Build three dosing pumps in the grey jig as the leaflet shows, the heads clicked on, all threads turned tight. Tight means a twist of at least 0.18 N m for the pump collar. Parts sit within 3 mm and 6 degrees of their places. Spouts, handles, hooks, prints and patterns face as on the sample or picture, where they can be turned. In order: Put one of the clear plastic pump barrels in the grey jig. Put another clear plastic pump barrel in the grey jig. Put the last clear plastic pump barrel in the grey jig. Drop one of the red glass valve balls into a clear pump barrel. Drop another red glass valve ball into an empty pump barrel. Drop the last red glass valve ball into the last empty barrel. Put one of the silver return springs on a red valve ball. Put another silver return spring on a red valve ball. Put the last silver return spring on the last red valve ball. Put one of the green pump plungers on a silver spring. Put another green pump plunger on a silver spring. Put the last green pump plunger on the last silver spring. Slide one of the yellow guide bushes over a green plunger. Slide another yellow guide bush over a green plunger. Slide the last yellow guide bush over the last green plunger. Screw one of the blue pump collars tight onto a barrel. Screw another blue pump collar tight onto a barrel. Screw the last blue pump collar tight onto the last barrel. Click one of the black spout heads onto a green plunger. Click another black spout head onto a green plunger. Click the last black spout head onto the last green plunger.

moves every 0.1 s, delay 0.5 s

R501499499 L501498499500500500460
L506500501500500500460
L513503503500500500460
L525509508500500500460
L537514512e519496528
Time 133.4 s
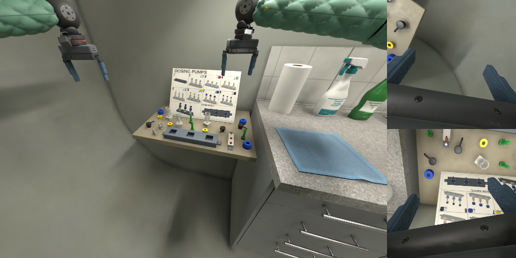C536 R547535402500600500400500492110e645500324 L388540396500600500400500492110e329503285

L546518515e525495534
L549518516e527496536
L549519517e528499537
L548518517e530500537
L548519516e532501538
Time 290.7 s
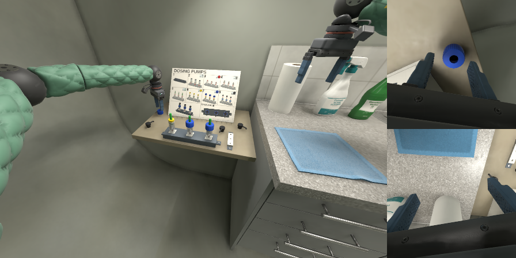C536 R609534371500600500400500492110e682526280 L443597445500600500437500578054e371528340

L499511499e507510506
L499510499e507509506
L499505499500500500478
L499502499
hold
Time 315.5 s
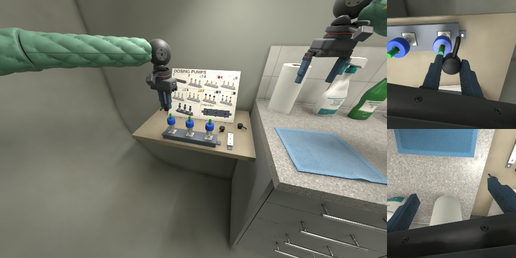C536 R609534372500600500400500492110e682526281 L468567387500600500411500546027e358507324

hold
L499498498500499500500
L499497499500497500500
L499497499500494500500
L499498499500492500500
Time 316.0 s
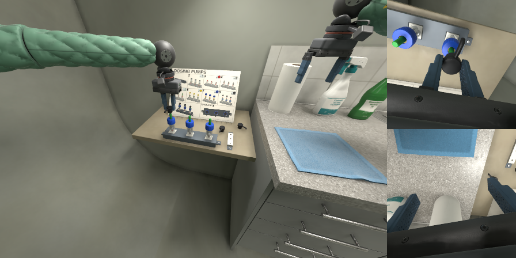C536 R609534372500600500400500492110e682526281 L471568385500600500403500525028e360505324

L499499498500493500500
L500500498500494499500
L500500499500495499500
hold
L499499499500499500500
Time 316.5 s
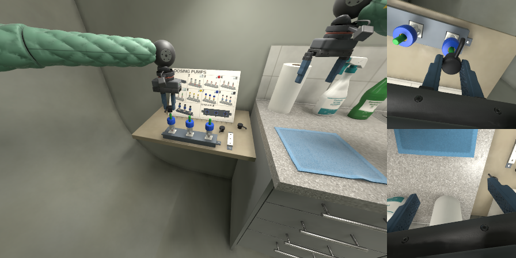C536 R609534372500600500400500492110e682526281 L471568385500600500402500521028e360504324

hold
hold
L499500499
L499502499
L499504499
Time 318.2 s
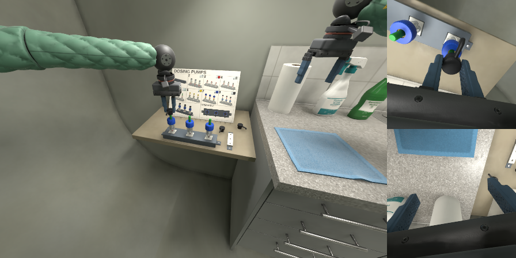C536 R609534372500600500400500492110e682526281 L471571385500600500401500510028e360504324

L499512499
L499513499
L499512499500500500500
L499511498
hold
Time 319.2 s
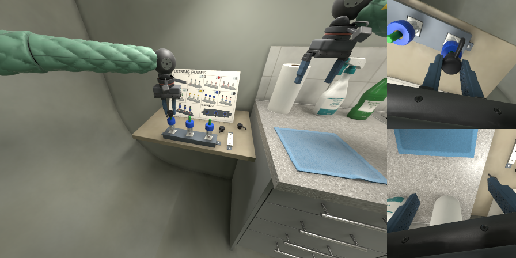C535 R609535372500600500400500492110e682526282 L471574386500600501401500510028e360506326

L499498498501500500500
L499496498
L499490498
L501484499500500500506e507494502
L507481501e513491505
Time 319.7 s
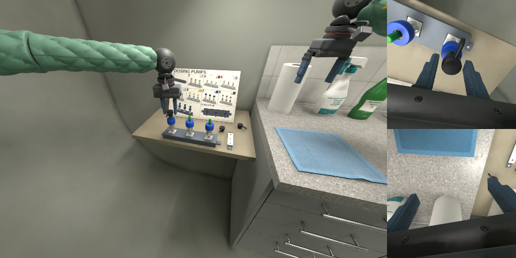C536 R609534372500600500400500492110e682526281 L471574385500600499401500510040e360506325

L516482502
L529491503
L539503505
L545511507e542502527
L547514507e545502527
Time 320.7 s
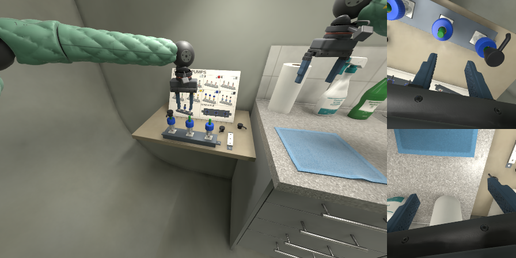C536 R609534372500600500400500492110e682526281 L491569388500600500401500510046e375501333

L545519506e548516519
L540522505e544518517
L534525504
L523524502
L514524501
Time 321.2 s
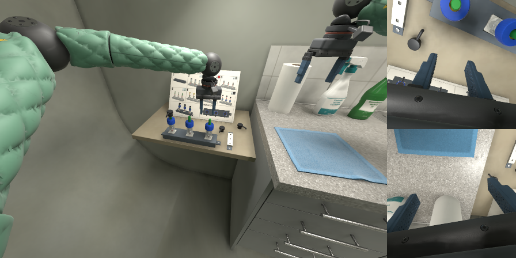C536 R608534372500600500400500492110e682526281 L518579392500600500401500510046e399504345

L506517500
L502510499
L499503499
L499500499
hold
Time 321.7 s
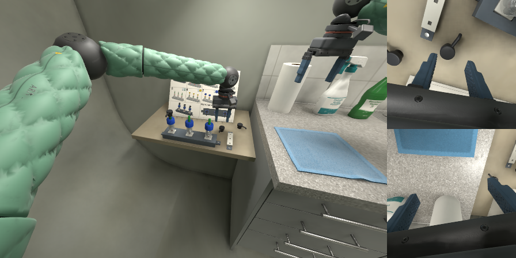C536 R608534372500600500400500492110e681526281 L536592395500600500401500510046e418511352

hold
L499503500e507504502
L499508500
L499511499
L499512499
L499509499
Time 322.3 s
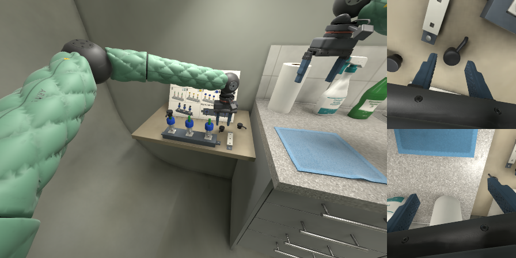C536 R608534371500600500400500492110e681526281 L538597395500600500401500510046e420514353

L499505499500500500473
L499502499
hold
hold
hold
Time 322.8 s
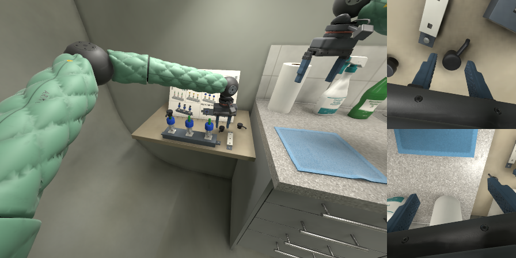C536 R608534372500600500400500492110e681526281 L538601395500600500401500510046e421516354

hold
hold
L499491498
L498482498500499500500
L496470495500498500500e501489497
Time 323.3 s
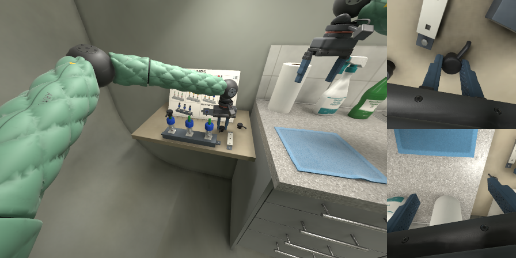C536 R608534372500600500400500492110e681526281 L537603395500600500401500510028e421517354

L492462491500496500500e496482494
L486456485500494500500e489478491
L481456479500493500500e483479489
L477459475500492500500e479479487
L475463472500491500500e478479486
L474466472500492500500e477481485
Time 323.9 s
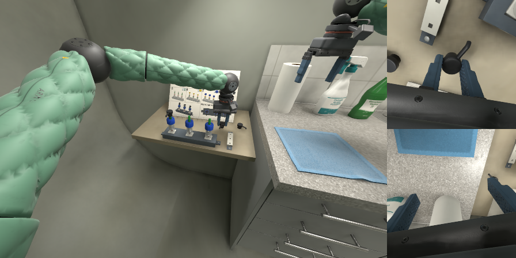C536 R608534371500600500400500492110e681526280 L537595394500600500400500508028e420514353

L475470473499493500500e478485486
L479481477499495500500
L484491482499497500500
L490500489
L495505494500499500500
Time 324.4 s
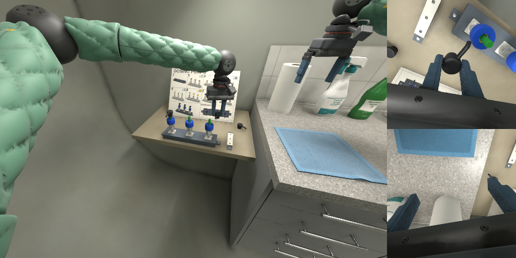C536 R608534372500600500400500492110e682526281 L525573382500600501400500493028e407499345

L497504498
hold
L499499498
hold
hold
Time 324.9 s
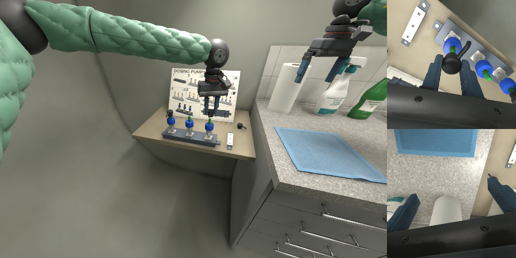C536 R608534372500600500400500492110e682526281 L517567373500600500401500486028e396493339

hold
L499501499
L499502499
L499503499
L499504499
L499504499
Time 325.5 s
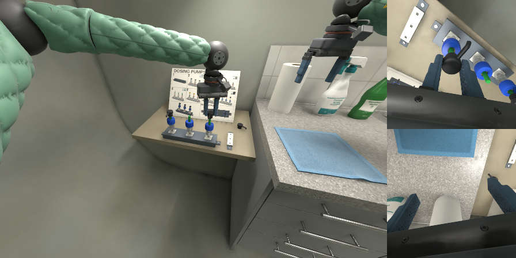C536 R608534372500600500400500492110e682526281 L517568372500600500401500486028e396493339

L499502499
hold
L499500499
hold
hold
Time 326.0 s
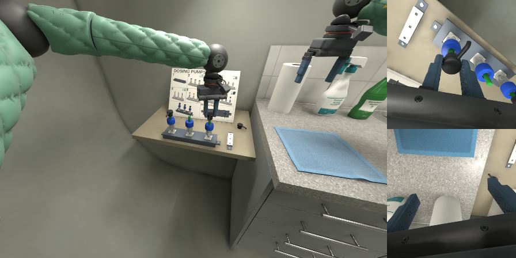C536 R608534372500600500400500492110e682526281 L517571372500600500401500486028e396494339

L499502499
L499505499
L499507499
L499508499e507504505
L499510499e507505505
L499512499
L499513499
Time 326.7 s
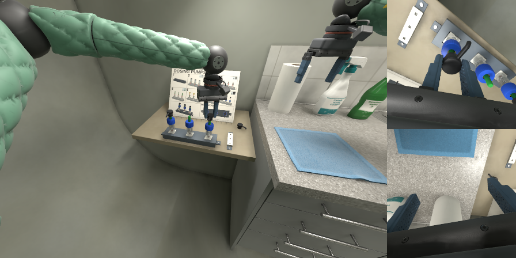C536 R608534372500600500400500492110e682526281 L517572373500600500401500486028e396495340

L499511499
hold
hold
L499505499
L499500499500500501512
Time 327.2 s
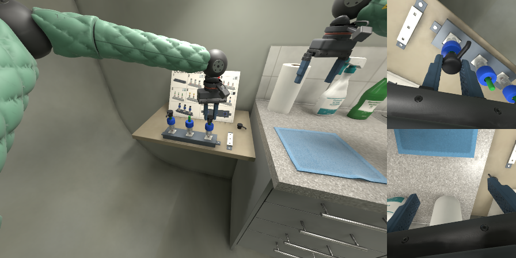C535 R608534372500600500400500492110e682526281 L517574373500600500401500486028e396495340

L498499499
L498499498500500500500
hold
L499496498
L500489499
L500482500500499500506
L504478502500498500500
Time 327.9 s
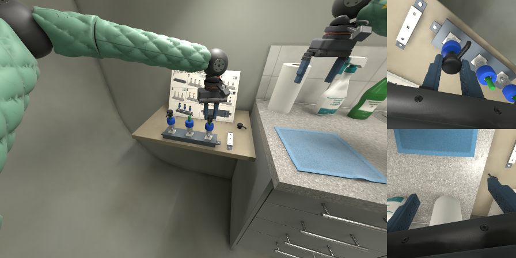C536 R608534372500600500400500492110e682526281 L517573373499600500401499486034e397495340

L509479504500497500500e514493501
L517487509500495500500
L524498515500494500500
L532512520500491500500
L537521523501488500500e546512517
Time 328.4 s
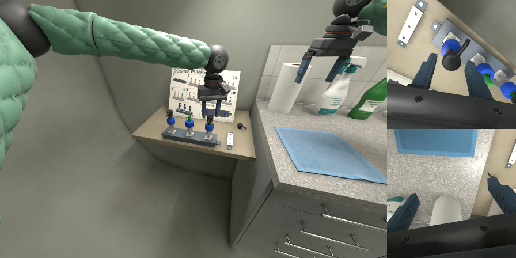C536 R608534372500600500400500492110e682526281 L517570373500600500401500485046e396494339

L538526523501487500500e549514517
L538527522501486499500e549518516
L539529523501486499500e550522516
L539529524501486499500e551525515
L538528523501487500500e551527513
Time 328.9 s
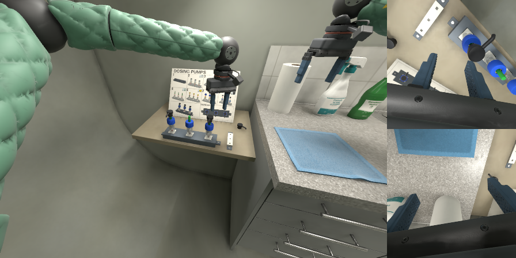C535 R608534372500600500400500492110e682526281 L528567380499600499403499475046e409493342

L535528521501489500500e549529511
L529525518501491499500e542526508
L522521513501494499500
L513515507501496499500
L505509502
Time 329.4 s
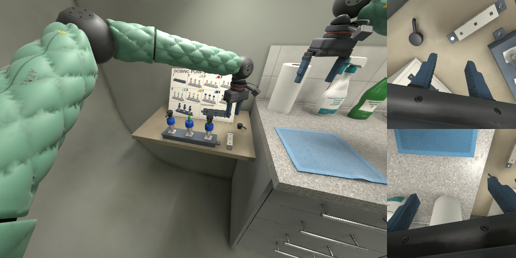C536 R608534372500600500400500492110e681526281 L549582393500600500413499451046e433500349

L500504501
hold
hold
hold
L499503499
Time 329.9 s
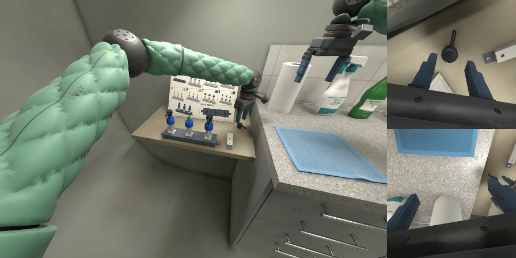C536 R608534371500600500400500492110e681526281 L564595401500600500421500439046e450510352

L499508499
L499511498
L499512498
L499509499
L499505499500500500473
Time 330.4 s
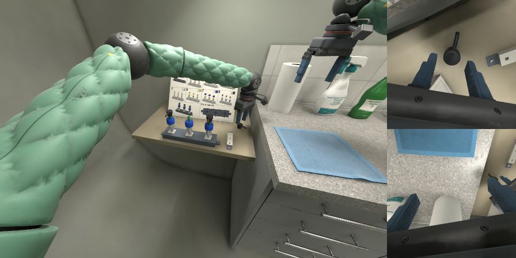C536 R608534371500600500400500492110e681526281 L564597402500600500421500438046e450511352

L499501499
L499500499
hold
hold
hold
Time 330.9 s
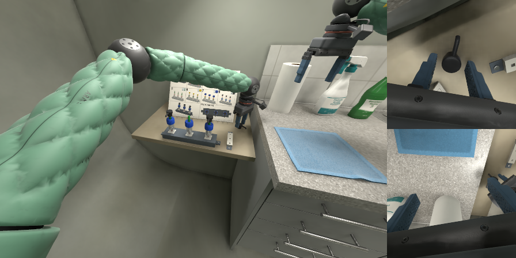C536 R608534372500600500400500492110e681526281 L564603402500600500421500438046e450514354

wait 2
L499491499e508501500
L499481499500501500500e507496498
L497470498500503500500e503493497
L493464496500506500500e498491497
L488462495500508500500
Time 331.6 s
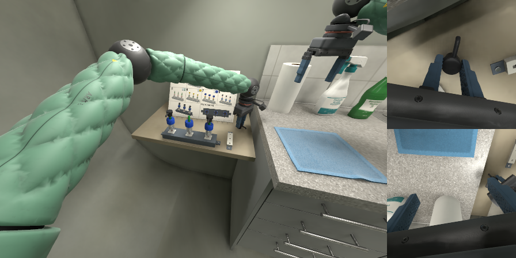C536 R608534372500600500400500492110e681526281 L564604402500600500421500438028e450515354

L483464494500510500500
L476466491500512500500
L470468489500513500500e475490497
L463472487499514500500e469490496
L459475486499516500500e464494496
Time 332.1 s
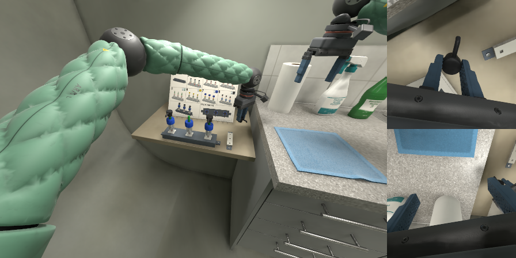C536 R608534371500600500400500492110e681526281 L562591401500600500418500443028e448508352

L456480485500517500500e461498496
L453484484500518501500e458500495
L450486483499519501500e456502494
L450488482499518500500e456504492
L450490482500517500500e455505490
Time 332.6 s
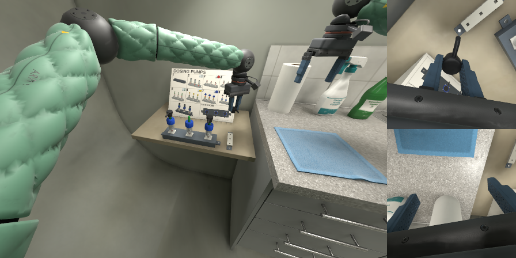C536 R608534371500600500400500492110e681526281 L547574396500600500406500465028e432500349

L450491482500517501500e456506489
L450491483499515501500e457507488
L453494484499513500500e460508487
L461500486500510500500
L469506489500507500500
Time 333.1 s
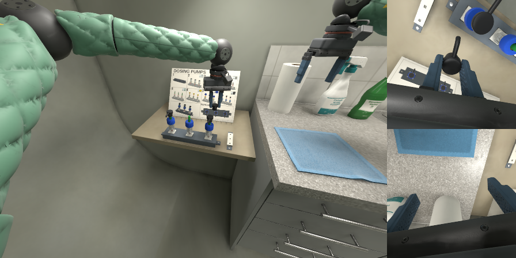C536 R608534372500600500400500492110e682526281 L521567387500600501400500499028e405497343

L483509493499504501500
L493509497499502501500
L498505499500501500500
hold
hold
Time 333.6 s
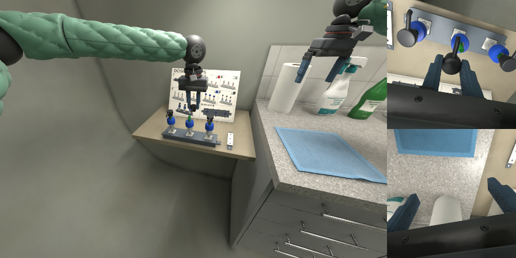C536 R609534372500600500400500492110e682526281 L497565380500600501403500524028e381499335

hold
L498501498
L498503499
L499504499
L500503499
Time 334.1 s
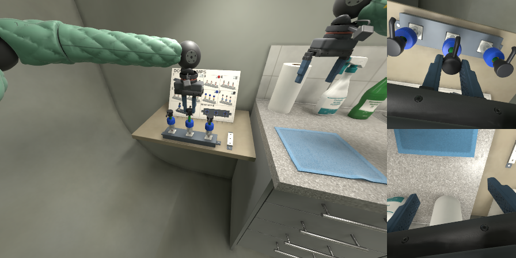C536 R609534372500600500400500492110e682526281 L494568379500600500404500527028e376502334

L500503499
L499502499
L499501498
hold
L499500499
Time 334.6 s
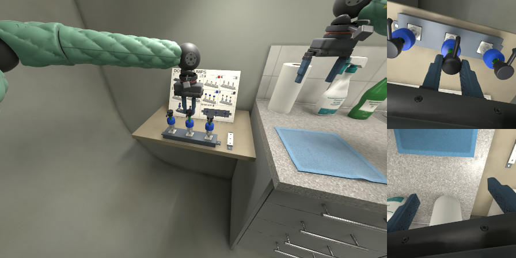C536 R609534372500600500400500492110e682526281 L494570378500600500404500527028e376502334

hold
hold
L499502499
L499505499
L499507499
L499510499e505505505
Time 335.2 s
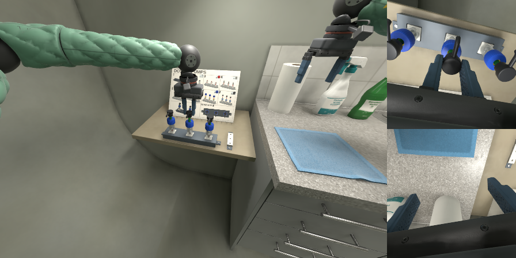C536 R609534372500600500400500492110e682526281 L494571379500600500404500527028e376503334

L499511499
L499513498
L499514499
L498515499
hold
hold
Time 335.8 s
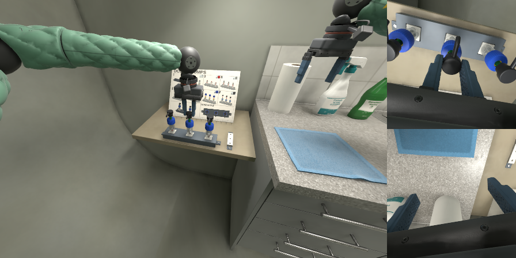C535 R609534372500600500400500492110e682526281 L494572379500600500404500527028e376503335

hold
L499505498
L499500498500500500512
L499499498
hold
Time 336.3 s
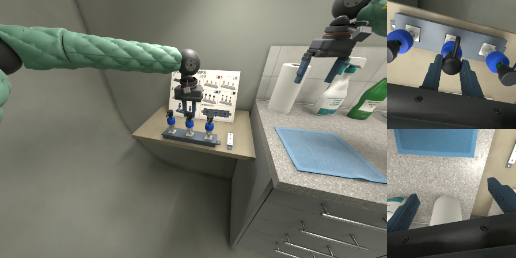C535 R609534372500600500400500492110e682526282 L494574379500600501404500527028e376504335

hold
L499496498
L499491499
L499483498500500500530
L497471492e501488495
L496461486e499483491
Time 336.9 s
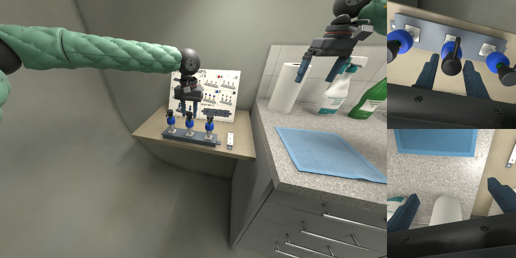C536 R609534372500600500400500492110e682526281 L494574378500600500404500527040e376504334

L495462483e498485491
L495472483
L495485487
L496495492
L498499496
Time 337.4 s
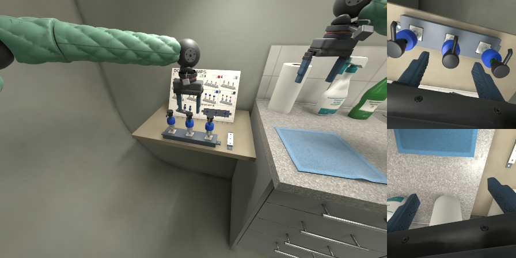C536 R609534372500600500400500492110e682526280 L493565376500600500404500527070e375501332

hold
hold
hold
hold
hold
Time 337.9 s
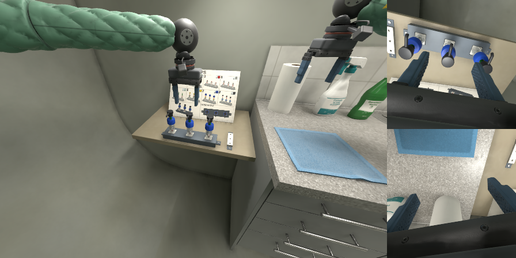C536 R609534372500600500400500492110e682526281 L492555370500600500404500526070e372495328

hold
hold
hold
hold
hold
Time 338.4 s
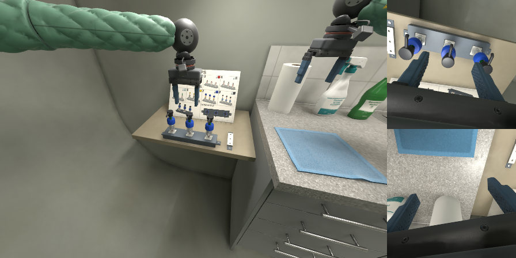C536 R609534372500600500400500492110e682526281 L492555370500600500404500527070e372495328

hold
hold
hold
hold
hold
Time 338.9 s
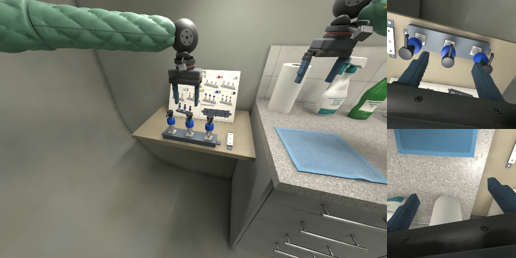C536 R609534372500600500400500492110e682526281 L492555370500600500404500527070e372495328

done
